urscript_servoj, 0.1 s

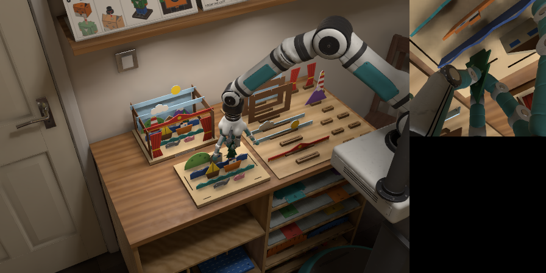R joints -40 48 90 -2 40 42, 516 382 91, 4 0 -100, 100 0 4, 1, tips 0 -7 146, 89 -29 145, 6 8 147, -6 7 149, -95 -31 143. Torso joints 743. Base. Camera -556 977 1213, 69 -31 -66, -44 -90 -3
servoj([-0.7068, 0.8307, 1.5791, -0.0397, 0.7042, 0.7396])
rq_move(253)
set_thumb([0.000, -0.007, 0.146])
set_index([0.089, -0.029, 0.145])
set_middle([0.006, 0.008, 0.147])
set_ring([-0.006, 0.007, 0.149])
set_little([-0.095, -0.031, 0.143])
set_torso([0.743])
set_base([0.000, 0.000, 0.0000])

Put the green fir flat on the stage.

servoj([-0.7031, 0.8402, 1.5781, -0.0399, 0.6956, 0.7363])
rq_move(255)
set_thumb([0.000, 0.002, 0.141])
set_index([0.090, -0.029, 0.145])
set_middle([-0.001, 0.000, 0.141])
set_ring([0.002, -0.004, 0.141])
set_little([-0.100, -0.032, 0.140])
